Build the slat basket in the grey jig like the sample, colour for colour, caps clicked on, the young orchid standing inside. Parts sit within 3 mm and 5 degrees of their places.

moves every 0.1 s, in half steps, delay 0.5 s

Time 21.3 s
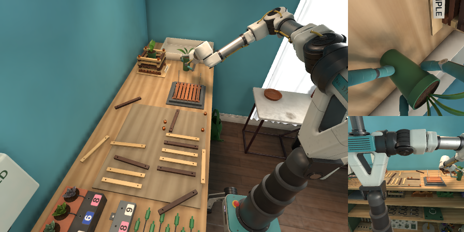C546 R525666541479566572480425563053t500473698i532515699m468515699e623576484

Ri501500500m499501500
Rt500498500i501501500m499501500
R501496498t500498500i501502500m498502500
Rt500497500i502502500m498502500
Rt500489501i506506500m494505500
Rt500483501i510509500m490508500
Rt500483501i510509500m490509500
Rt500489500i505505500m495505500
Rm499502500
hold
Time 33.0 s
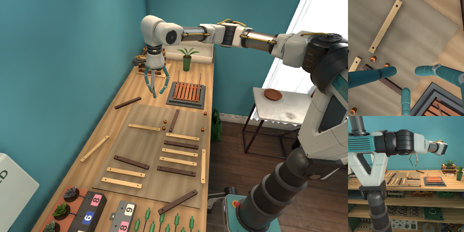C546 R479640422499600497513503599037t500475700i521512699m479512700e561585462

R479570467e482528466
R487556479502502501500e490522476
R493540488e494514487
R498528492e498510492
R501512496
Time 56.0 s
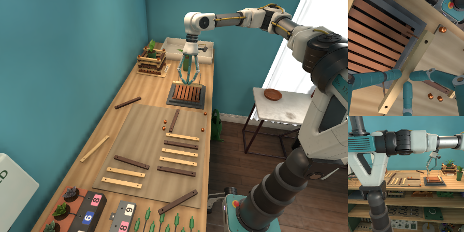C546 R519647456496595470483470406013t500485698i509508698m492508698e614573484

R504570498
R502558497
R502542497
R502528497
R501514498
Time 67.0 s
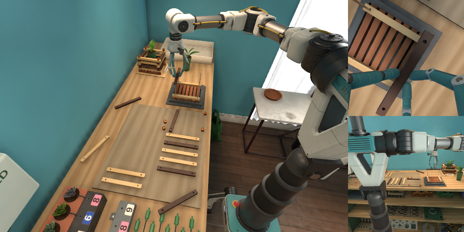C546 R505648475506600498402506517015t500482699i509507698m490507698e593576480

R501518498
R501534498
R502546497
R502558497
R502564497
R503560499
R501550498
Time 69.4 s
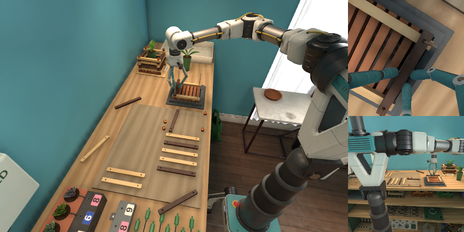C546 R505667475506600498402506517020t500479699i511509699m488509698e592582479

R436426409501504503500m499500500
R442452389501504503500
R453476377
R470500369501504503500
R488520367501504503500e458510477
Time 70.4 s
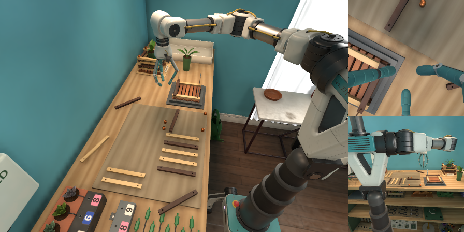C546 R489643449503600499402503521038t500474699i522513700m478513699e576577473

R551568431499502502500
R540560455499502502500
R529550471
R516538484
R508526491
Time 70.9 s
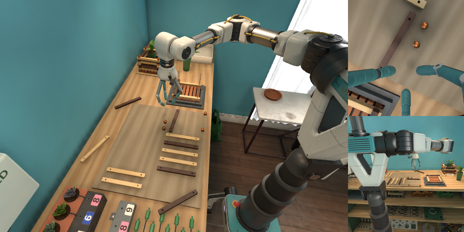C546 R494656422501600500403501524038t500474699i522513700m478513699e572582470

hold
R502504497
hold
hold
hold
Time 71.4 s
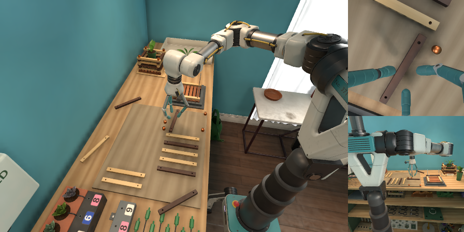C546 R501667414500600500403500525038t500474699i522513700m478513699e573588470

R504508505
R506520509
R505532511e509504504
R504534505
R502528501
R504520498
hold
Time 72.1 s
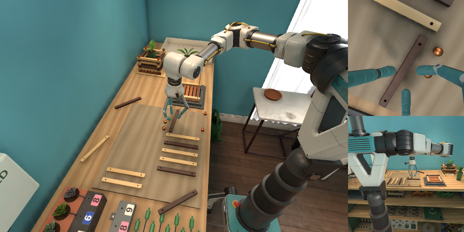C546 R501669414500600500403500525038t500474699i522513700m478513699e573589470

R501502498
hold
hold
hold
hold
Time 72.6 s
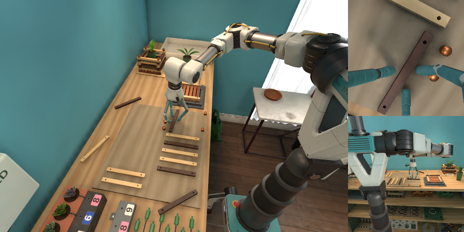C546 R502676415500600500403500525038t500474699i522513700m478513699e574590470

R502498497t500505500i495497500m505497500
R502500497t500511500i490494500m510495500
Rt500511500i490494500m510494500
Rt500503499i495497498m504497498
R503490499t500504498i495496497m505496497
R503478499
R503454502t500507499i494496499m506496499
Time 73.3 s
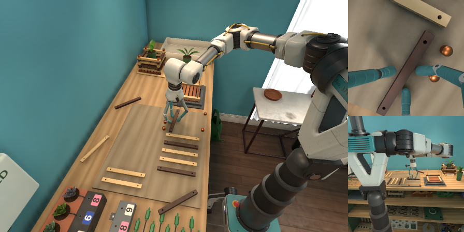C546 R502676415500600500403500525032t500477699i519511700m481511699e574590470

R507434507
R516412523
R529400543499498497500i497495498m503496499
R540398566501496496500
R550408579501494496500
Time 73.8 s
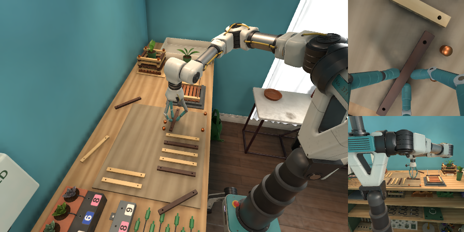C546 R502675415500600500403500525018t500482699i512508698m488508698e574590470

R555420590501494496500
R561432596
R565444601499496494500
R567454605499496494500
R567462608
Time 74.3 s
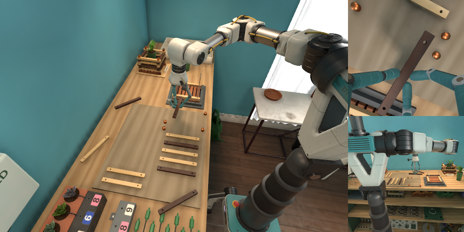C546 R506657424501600500403501524015t500483700i509508698m490508698e580583475

R566468607499496497500
R561476599499496497500
R554484584
R542494567502496497500
R533500551
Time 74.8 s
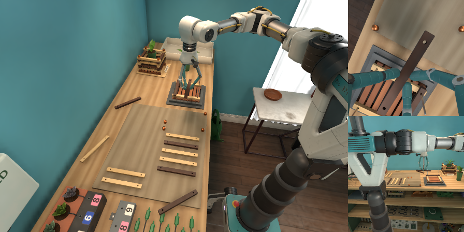C546 R519644445504600499402504521015t500483700i509508698m490508698e599576482

R523504534
R514506519
R507504507
hold
hold
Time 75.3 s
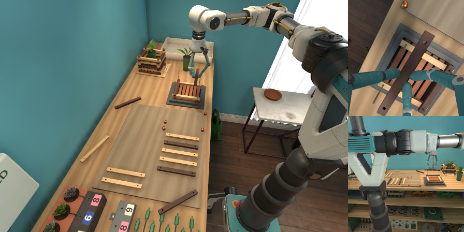C546 R531641464505600499402505518015t500483700i509508698m490508698e616572485

hold
R514506500502500497500
R526514505504500493500
R526518505
R515516503
R506514499
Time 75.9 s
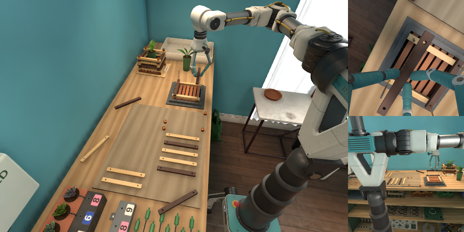C546 R533642468506600499402506518015t500483700i509508698m490508698e620571485

R501512498
R501510498
R502508497
R502508497
R502506497
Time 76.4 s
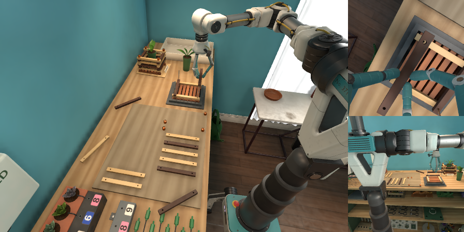C546 R537645469509600501402508518015t500483700i509508698m490508698e621571485

hold
hold
hold
R502508497
R502518497
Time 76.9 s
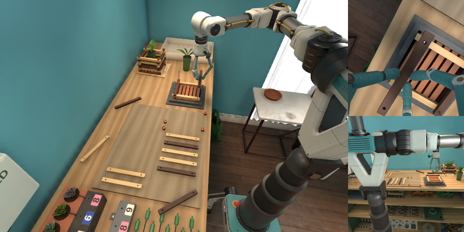C546 R537648469509600501402508518015t500483700i509508698m490508698e621572485

R502536497
R501546498
R501558498
R501562498
R502560497
R502550497
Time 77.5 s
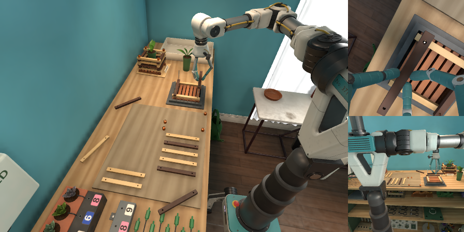C546 R537650469509600501402509518015t500483700i509508698m490508698e621572485

R501536498
R502524497
R501512498
hold
hold
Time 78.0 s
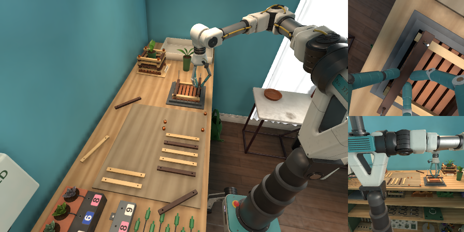C546 R537661469509600501402509518015t500483700i509508698m490508698e620574485

hold
R502498497t500505498i498497499m502497499
Rt500502500i499499500m501499500
R502500497t500499500i501500500m499500500
R501496498t500499500i501500500m499501500
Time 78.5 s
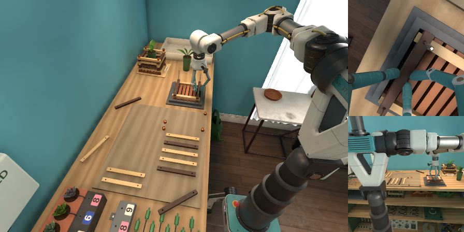C546 R537668469509600501402509518015t500483700i509508698m490508698e619575485

R501486498t500498500i502501500m498501500
R501468496t500498500i503501500m497501500
R499446494500496500500t500495500i507503500m493503500
R496424488500488500500t500494500i509504501m491504501
R483406474502478501500i508503501m492503501
R470394456501468503500i505502501
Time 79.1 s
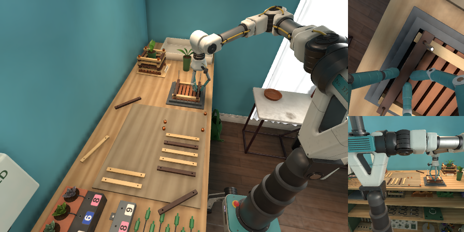C546 R537668469509600501402508518017t500481700i510508698m490508698e619575485

R455398434499464502500i503501500m497500500e451494498
R445410417499460502500e431498495
R440428402500460500500i501500500e413498490
R440444392499460502500
R441460383499460502500
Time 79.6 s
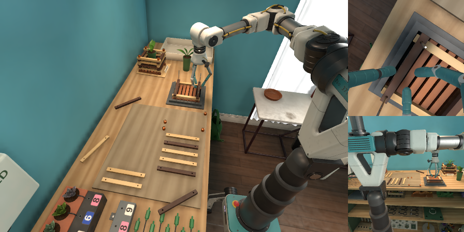C546 R536657467508600502401508512035t500474700i519512699m480513699e619573485

R444472378499460502500
R448484373499460502500
R450492373499460502500
R456500372499462502500
R462506371496462502500e412508458
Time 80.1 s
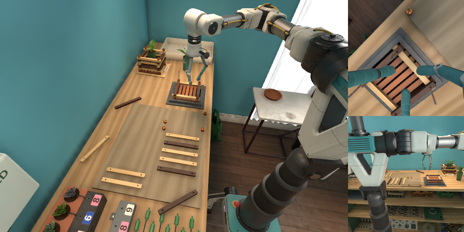C546 R524639451506600503401507484039t500474700i522513699m478513699e604573483

R467512370496460502500
R471516367496460502500
R477522366499460502500
R481526367499460502500
R485530367497460501500
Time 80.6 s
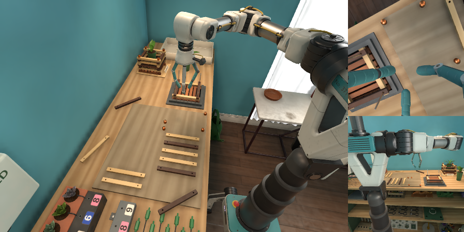C546 R512636425504600504410506457039t500474700i522513699m478513699e582575476

R489534370496460502500e431522434
R494538369496462502500e435522432
R498542371496462502500
R504544372497460501500
R507550375497460501500
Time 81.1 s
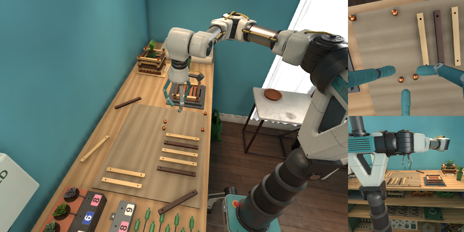C546 R505640398502600504426504432039t500474700i522513699m478513699e562578464

R513554376497460501500
R517560381497462501500
R518558394497464501500
R519558414497470501500
R515550438497476501500
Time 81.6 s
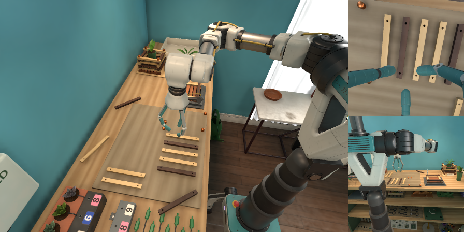C546 R503648373501600502446502416039t500474700i522513699m478513699e547583448

R513546458497482501500
R510534475499488502500
R506524487499492502500
hold
hold
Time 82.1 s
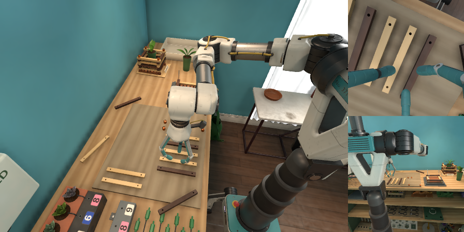C546 R505661347501600501474501404039t500474700i522513699m478513699e538591432

R501500498
hold
R501498498
hold
R497504498
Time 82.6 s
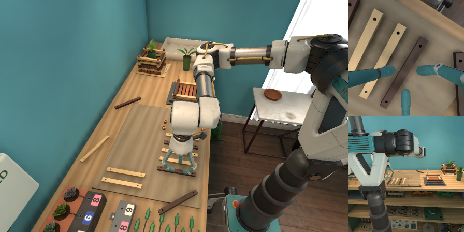C546 R507669342500600500483500401039t500474700i522513699m478513699e537596428

R488516497e499500497
R486528496
R489532495
R495532497
R499524497
R501514498
hold
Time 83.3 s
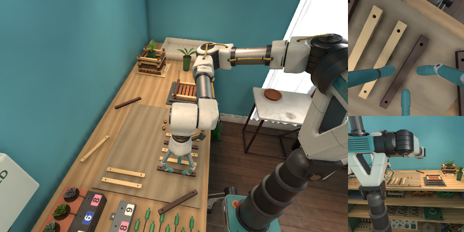C546 R506670342500600500483500401039t500474700i522513699m478513699e537596428

hold
hold
hold
hold
R501500498t500507499i496497500m505498500
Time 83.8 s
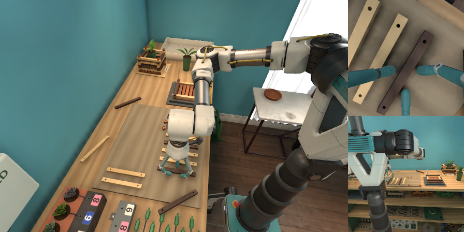C546 R504676341500600500483500401039t500474700i522513699m478513699e537598427

R501502498t500512499i491494500m509495500
Rt500512500i490494500m510494500
Rt500502499i497498499m503498499
R502490497t500503498i496497498m504497498
R503478499t500504498
R502454504t500507499i495496499m505496499
R503436517i495496499m505496499
R507420541
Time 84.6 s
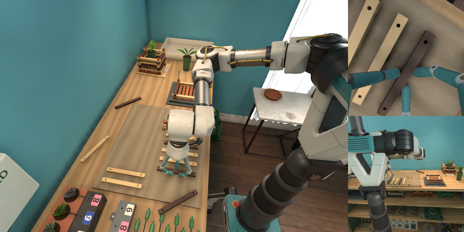C546 R504676341500600500483500401022t500483700i515509700m485509700e538598427

R513414567503500499500
R515416592
R518426606
R519438616503500499500
R519446619e564458596
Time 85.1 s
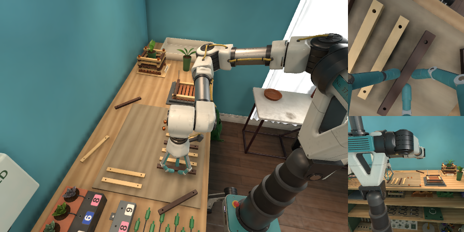C546 R504672342500600500483500401019t500483699i513509699m487509699e537596428

R520454622504500498500
R519460623
R520464624504500498500
R519468626
R519470626
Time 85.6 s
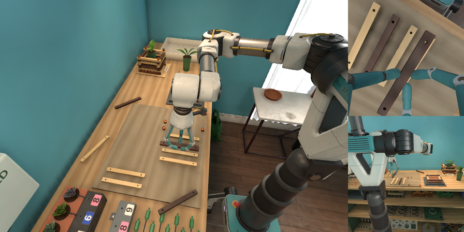C546 R507655361500600501483500401017t500483699i511509699m488509699e545587444

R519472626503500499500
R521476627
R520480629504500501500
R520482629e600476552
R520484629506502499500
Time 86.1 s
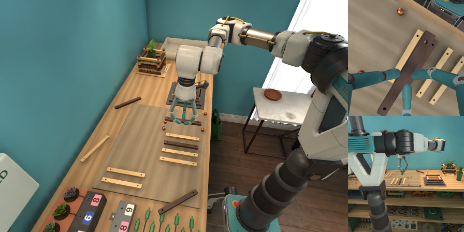C546 R511647388500600502483502401017t500483699i511509699m489509699e561580463

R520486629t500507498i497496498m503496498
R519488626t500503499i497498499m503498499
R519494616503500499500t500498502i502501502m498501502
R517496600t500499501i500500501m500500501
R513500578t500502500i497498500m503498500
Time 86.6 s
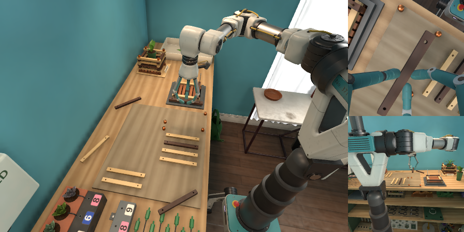C546 R515642413500600503483503401017t500483699i511509699m489509699e581576476

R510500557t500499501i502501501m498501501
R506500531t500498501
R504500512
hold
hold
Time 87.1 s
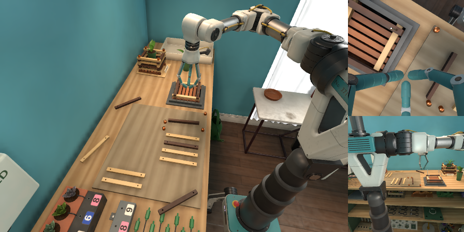C546 R519641442501600505482505402009t500488699i509505699m491505699e599574482

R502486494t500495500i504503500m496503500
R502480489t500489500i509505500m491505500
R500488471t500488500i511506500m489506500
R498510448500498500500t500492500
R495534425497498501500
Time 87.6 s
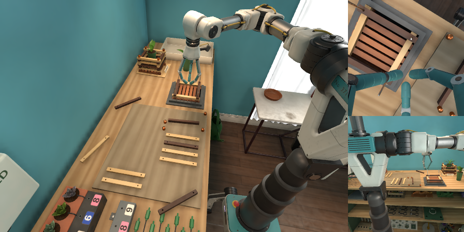C546 R520641449501600505482506402012t500488700i511506699m489506699e603574483

R495550410497496501500
R496560401494496501500
R495564400494494501500
R495568400
R496568406497494501500
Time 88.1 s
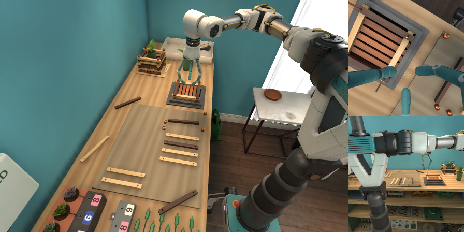C546 R520640446501600506483506402037t500475700i522512700m478512700e601574482

R496566416496496502500e459526482
R499560430496496502500
R498550448
R500542464497498501500
R500530478
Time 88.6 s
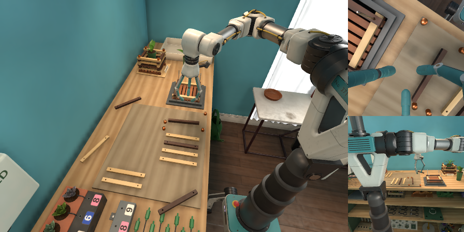C546 R518653426501600503486503401039t500474700i523513700m477513700e591579479

R502520487
R502510494
hold
hold
hold
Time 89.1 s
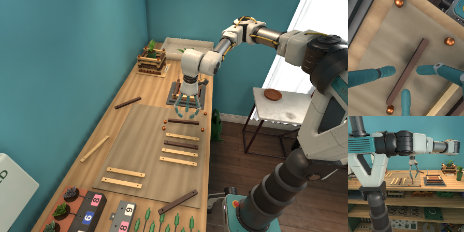C546 R517665413500600501488501401039t500474700i523513700m477513700e582585475

R496508499500498500500
R487520501
R486532500
R488532499500498500500
R496526499
R501516503
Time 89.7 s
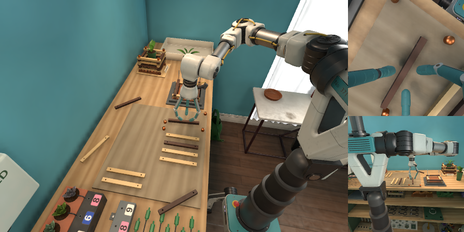C546 R517668411500600500489500401039t500474700i523513700m477513700e582586475

R504506505
R503498507
R503492509
R502488511
R502488511
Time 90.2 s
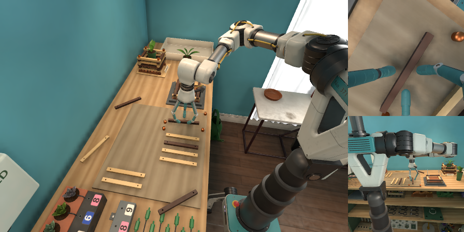C546 R515674412500600500490500401039t500474700i523513700m477513700e580589474

R502490511
R503492509
R503494507
R502494504
R502496501
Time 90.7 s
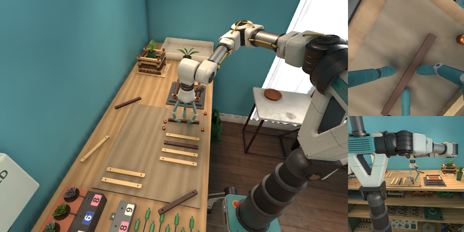C546 R515674414500600500490500400039t500474700i523513700m477513700e582588475

hold
hold
hold
hold
hold
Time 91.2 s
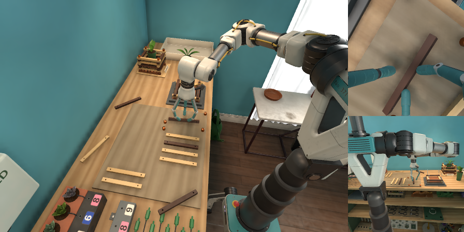C546 R515673416500600500490500400039t500474700i523513700m477513700e583587475

hold
R503496499
R502494504
R503494507
R503494509
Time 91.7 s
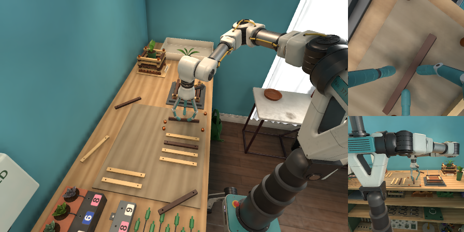C546 R515673416500600500490500400039t500474700i523513700m477513700e583587475

R503496509
R503496509
hold
hold
hold
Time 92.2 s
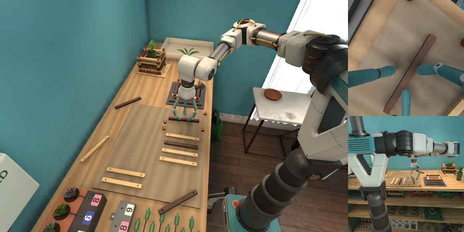C546 R515673417500600500490500400039t500474700i523513700m477513700e584587476

R501498498
hold
hold
hold
hold
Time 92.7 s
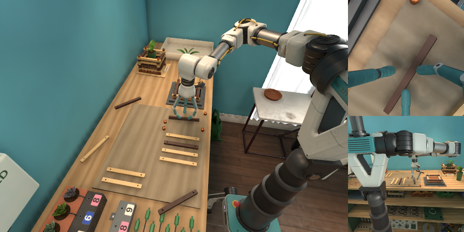C546 R516673419500600500490500400039t500474700i523513700m477513700e585587476

hold
R501488498
R503480499
R502472511510500499500
R506474523518500498500
